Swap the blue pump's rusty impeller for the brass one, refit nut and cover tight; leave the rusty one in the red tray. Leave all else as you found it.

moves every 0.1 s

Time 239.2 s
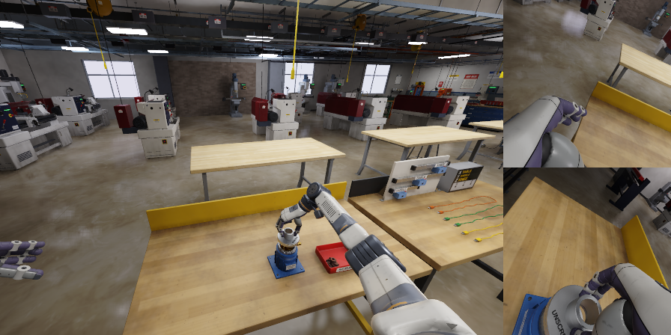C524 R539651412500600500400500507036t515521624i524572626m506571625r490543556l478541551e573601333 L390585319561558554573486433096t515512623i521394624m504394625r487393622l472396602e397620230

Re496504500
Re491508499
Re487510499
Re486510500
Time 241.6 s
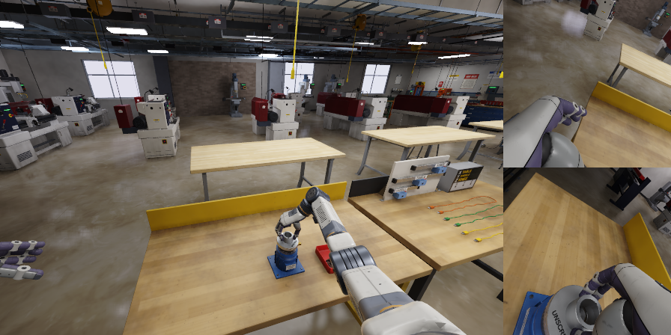C524 R538656412500600500400500507036t515521624i524572626m506571625r490543556l478541551e563607333 L390585319561558554573486433096t515512623i521394624m504394625r487393622l472396602e397620230

R500505500
R500505500
R500505500
R500505500
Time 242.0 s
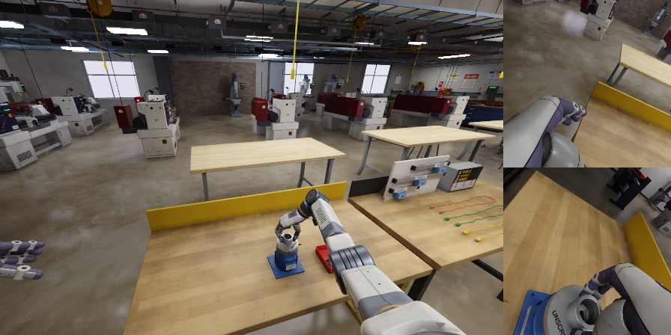C524 R538659412500600500400500507036t515521624i524572626m506571625r490543556l478541551e562608333 L390585319561558554573486433096t515512623i521394624m504394625r487393622l472396602e397620230

R500506500
R500506500
R500505500
R500499500
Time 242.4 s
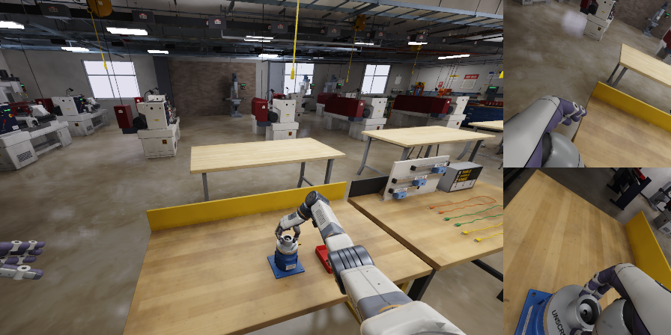C524 R538661412500600500400500507036t515520624i524572625m506571625r490543556l478541551e562608334 L390585319561558554573486433096t515512623i521394624m504394625r487393622l472396602e397620230

hold
hold
hold
hold
